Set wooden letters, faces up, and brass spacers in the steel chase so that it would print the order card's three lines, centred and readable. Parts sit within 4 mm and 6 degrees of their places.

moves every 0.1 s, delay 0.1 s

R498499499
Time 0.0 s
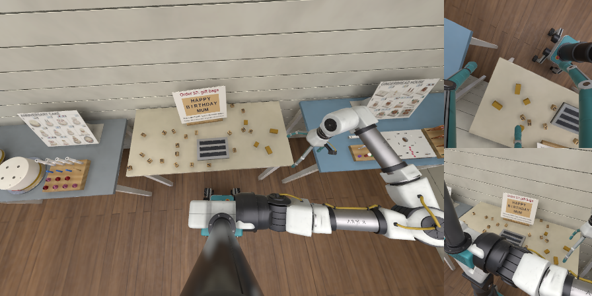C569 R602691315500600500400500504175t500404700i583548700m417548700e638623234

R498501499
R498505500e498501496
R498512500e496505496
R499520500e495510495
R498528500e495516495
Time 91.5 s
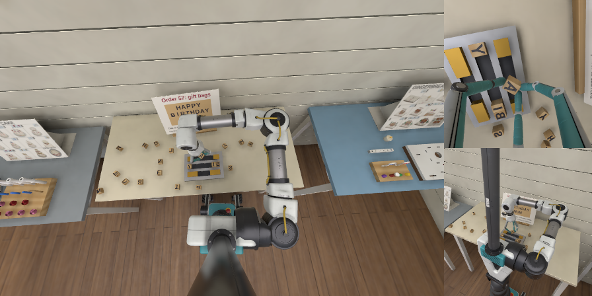C569 R470715320512599513548483586022t500466700i508505700m493505700e547637324

R465502471494453492500
R471502477495462494500
R482501485497476496500
hold
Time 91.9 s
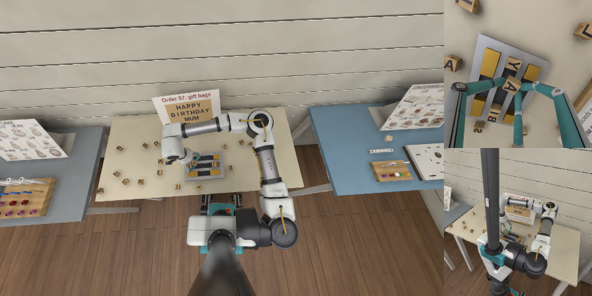C569 R460716311514598512499488599022t500466700i508505700m493505700e535638324

hold
hold
hold
R501501500500500501500
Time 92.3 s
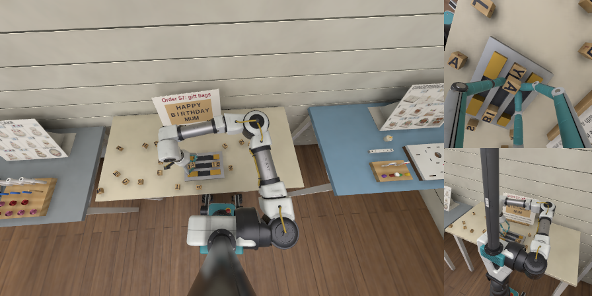C569 R459716310514598512492489599022t500466700i508505700m493505700e534638323

R502503501500501501500
R502508501
R501512500
R499513499
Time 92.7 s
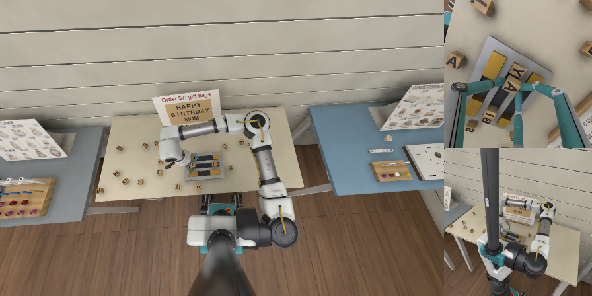C569 R459717311513598512493489599022t500466700i508505700m493505700e535638324

R499512499
R499508498
R499504497
hold
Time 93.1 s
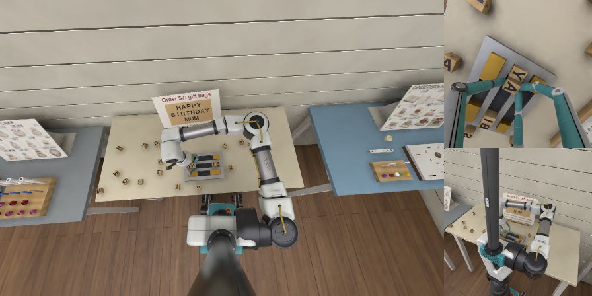C569 R459721310513598512493489599022t500466700i508505700m493505700e535641324

R499501497499500500500
R499502499497500500500
R498504501494500500500
R498504502493500500500
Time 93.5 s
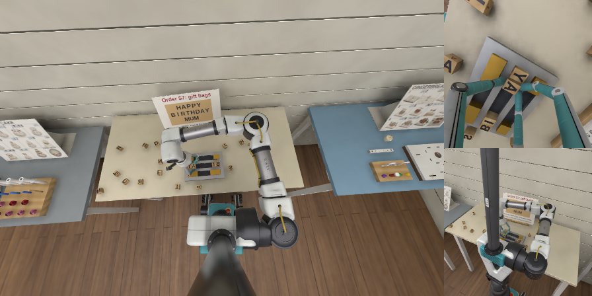C569 R459722310513599511493490599022t500466700i508505700m493505700e535641324

R497504502493500499500
R498503501495500499500
hold
R499500500
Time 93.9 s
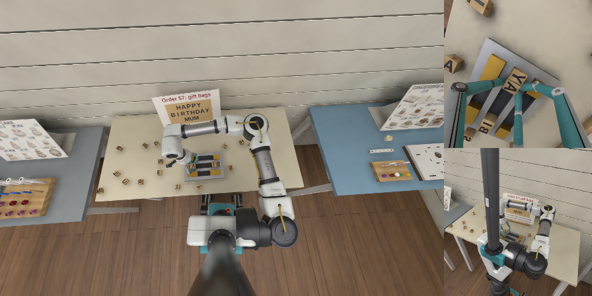C569 R459723310514599503493498600022t500466700i507505700m493505700e536645324

hold
hold
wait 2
Rt500496500i502501499m498501499
hold
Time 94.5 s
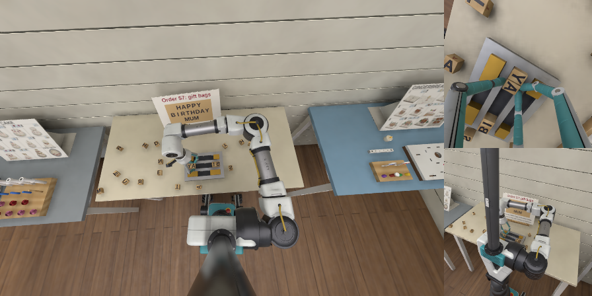C569 R459723311514599503493498600022t500465700i508505700m493505700e536645325

Rt500496500
Ri504502501m496502501
Ri503501501m497501501
Rt500501501i502501501m498501501
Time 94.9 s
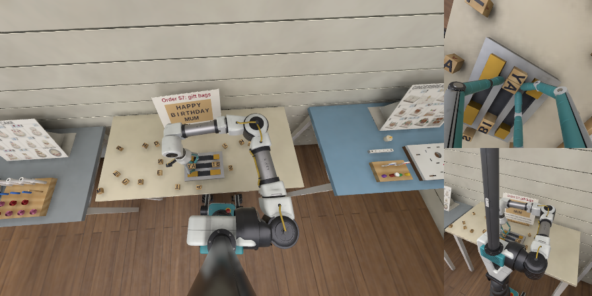C569 R459723311514599503493498600030t500462700i511507699m489507700e536645325

Rt500503500
Ri502501501
Rt500504500
Rt500501500
Rt500499500
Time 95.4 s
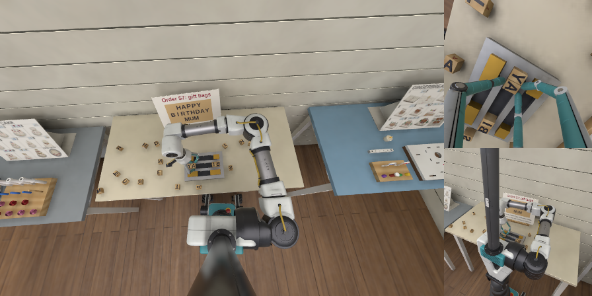C569 R459723311514599503493498600029t500465700i511507700m488507700e536645325

Rt500498500
Ri502501501
Ri502502501
R499494499
R499483499
R505478503499498500500
R515479511498493501500i500499500m499500500
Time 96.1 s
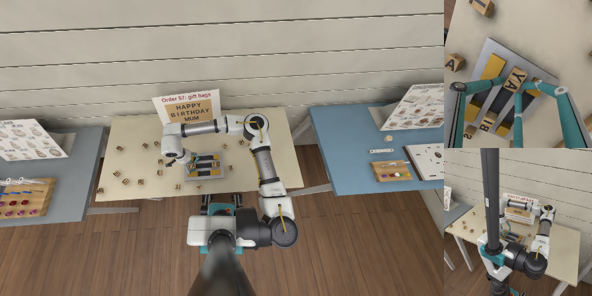C569 R459721311514599503493498600031t500464700i513509701m488507700e536644324

R532486523497487502500t500499499i500499499
R549489537495481502500
R561492545494476503500
R568495550494473503500i501500500
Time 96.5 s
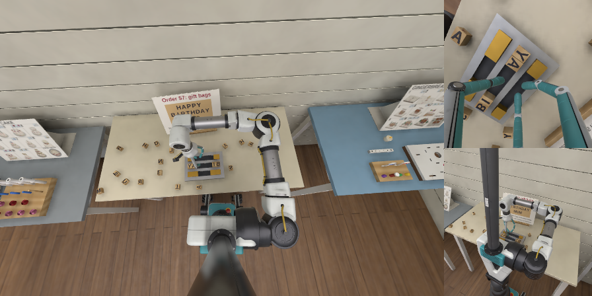C569 R469716318511599501479501598031t500463700i513508700m488507700e547642325

R570500551494472504500
R571505552494472504500e574512488
R565507547495474504500e563511486
R554508539496478503500m499500500
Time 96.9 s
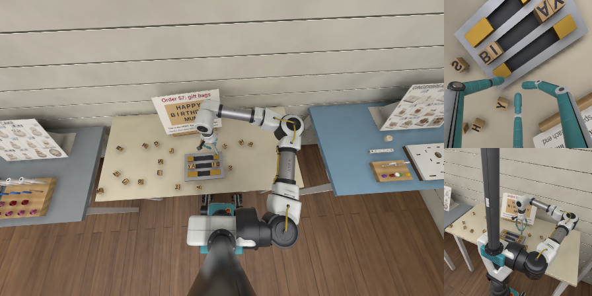C569 R493717335506600496448506585032t500463699i513508700m487507700e576646321

R537506527497484502500
R520504515
hold
hold
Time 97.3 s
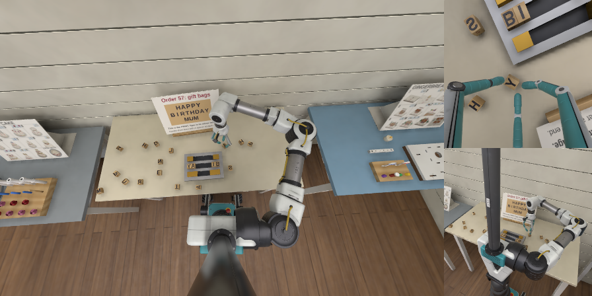C569 R502719342504600494436507577032t500463699i513508700m487507700e584649319

hold
hold
R500502499
R501506499
R501512499501501500500
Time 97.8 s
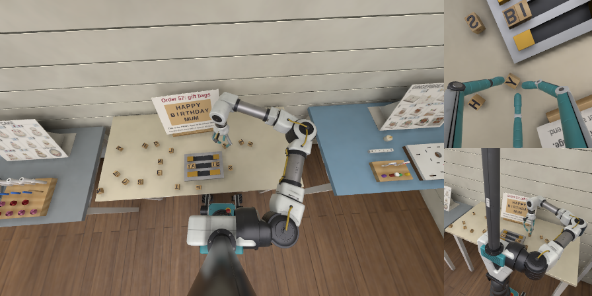C569 R503719342504600494436507577032t500463699i513508700m487507700e584648319

R500515499
R500515499
R499512499500500500500
R499508499
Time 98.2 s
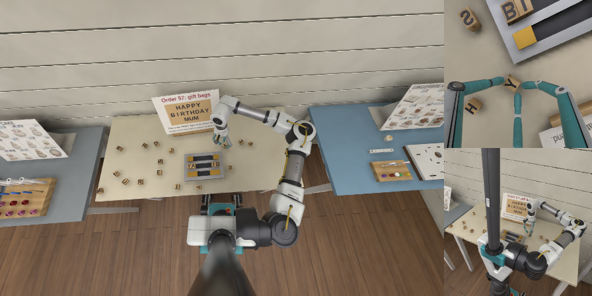C569 R503724342504600495437507577032t500463699i513508700m487507700e585651319

hold
hold
R499499499
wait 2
Rt500504500i498499500m503499500
hold
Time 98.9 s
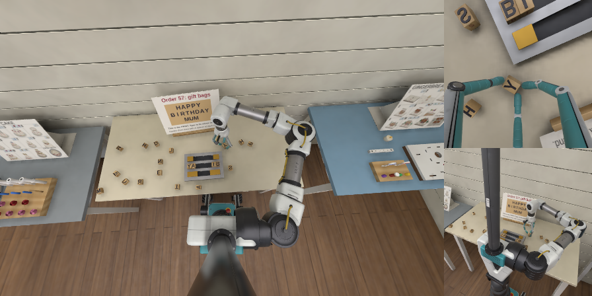C569 R503726342504600495437507577032t500463699i513508700m487507700e585652319

hold
Rt500504500i498499501m503498500
hold
Ri498498500m502497500
Rt500504500i497497499m502496500
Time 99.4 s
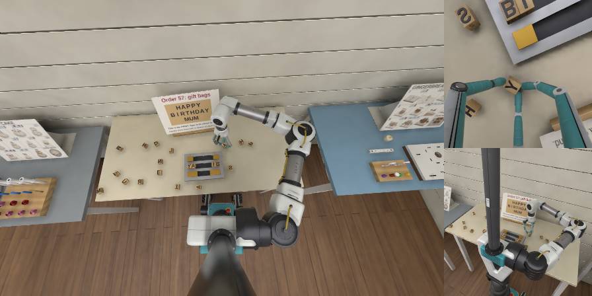C569 R503725342504600495437507577026t500466700i511507701m490507701e585652319

Ri497495499m502495500
Rt500505500i497495499m503494499
Rt500506499i497494498m504494498
Ri496494498
hold
